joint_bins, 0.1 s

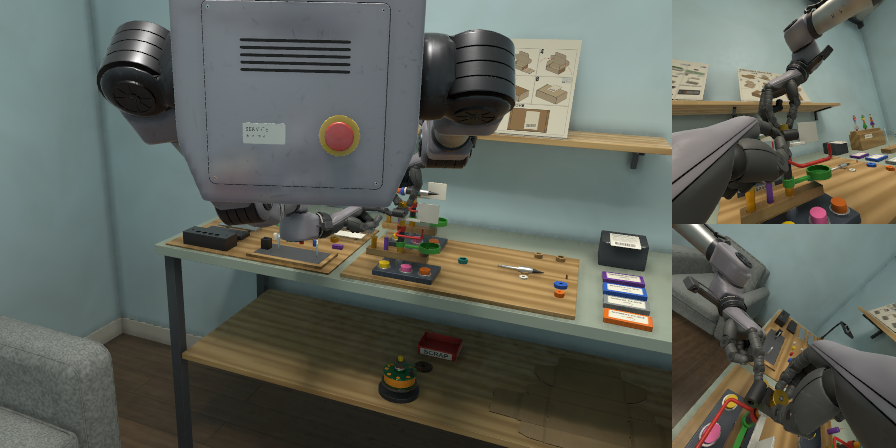R joints 61 2 38 36 -84 -67, 700 -185 985, 1 2 -100, 40 92 3, 16, tips 14 31 124, 22 63 125, 5 61 124, -11 40 61, -27 38 55. L joints 39 -14 40 82 -49 -69, 640 -122 911, 12 -80 -58, -67 36 -64, 0, tips 32 -78 95, 26 -110 121, 5 -40 64, -11 -37 59, -27 -36 54. Torso joints 591. Base. Camera -754 -83 1377, 95 5 -30, 6 -100 2

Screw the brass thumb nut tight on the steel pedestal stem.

116 126 150 118 132 152 2 128 126 130 128 129 129 128 129 129 128 128 127 128 128 128 127 128 129 128 128 129 0 128 128 128 128 128 128 128 128 128 128 128 128 128 128 128 128 128 128 128
